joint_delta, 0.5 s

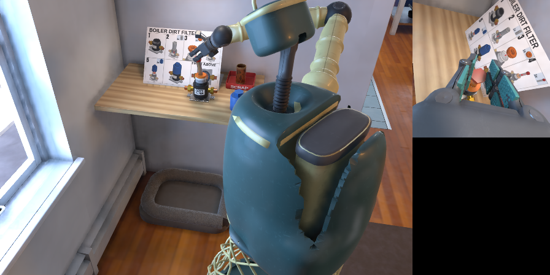R joints 141 62 45 126 58 59 62, 751 -325 246, 77 -7 -63, 8 -97 21, 29. Torso joints 609. Base. Camera -448 789 987, 57 -56 -60, -70 -71 0

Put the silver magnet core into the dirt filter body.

R499553505481554439481471 B500500500
